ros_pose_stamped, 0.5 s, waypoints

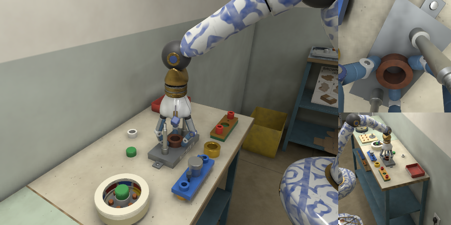R 531 112 34, 0 -1 -100, 100 -1 0, 41, tips 0 -29 146, 25 14 146, -25 14 146. Base. Camera 252 610 431, 46 -75 -47, -86 -52 0
pose: {position: {x: 0.5309, y: 0.1121, z: 0.0345}, orientation: {x: 0.711, y: 0.703, z: -0.002, w: 0.004}}
gripper: {position: 0.0411}
thumb: {thumb_x: 0.0000, thumb_y: -0.0286, thumb_z: 0.1461}
index: {index_x: 0.0248, index_y: 0.0139, index_z: 0.1457}
middle: {middle_x: -0.0248, middle_y: 0.0145, middle_z: 0.1463}
base: {forward: 0.0000, left: 0.0000, turn_left: 0.000}

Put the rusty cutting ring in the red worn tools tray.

pose: {position: {x: 0.5311, y: 0.1121, z: 0.0462}, orientation: {x: 0.711, y: 0.703, z: -0.002, w: 0.004}}
gripper: {position: 0.0261}
thumb: {thumb_x: 0.0000, thumb_y: -0.0048, thumb_z: 0.1352}
index: {index_x: -0.0041, index_y: -0.0024, index_z: 0.1289}
middle: {middle_x: 0.0057, middle_y: -0.0029, middle_z: 0.1275}
base: {forward: 0.0000, left: -0.0001, turn_left: 0.000}
